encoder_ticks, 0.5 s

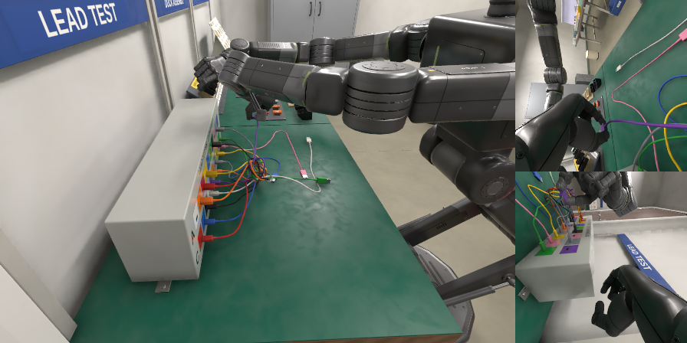R joints 81 41 -65 52 140 -47 -121, 736 -248 163, 78 27 -57, -4 93 37, 6, tips 17 32 106, 18 62 108, 6 43 74, -10 40 66, -21 39 59. L joints 95 3 -91 51 139 -68 -126, 559 -134 117, 32 -53 -78, 86 51 0, 2, tips 14 -35 124, 17 -59 125, 7 -45 63, -10 -43 56, -22 -41 51. Torso joints 221. Base. Camera 572 622 431, -2 -83 -56, -100 4 -2
2964,2514,1309,2643,3636,1512,676,6,17,32,106,18,62,108,6,43,74,-10,40,66,-21,39,59,3134,2086,1007,2623,3624,1278,612,2,14,-35,124,17,-59,125,7,-45,63,-10,-43,56,-22,-41,51,221,0,0,2048

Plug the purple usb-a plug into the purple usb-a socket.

2964,2514,1309,2643,3636,1512,676,6,17,31,107,18,62,108,6,43,73,-10,40,66,-21,39,59,3117,1995,1027,2501,3615,1241,567,1,20,-64,112,21,-31,112,7,-45,63,-10,-44,56,-21,-41,51,221,0,0,2048
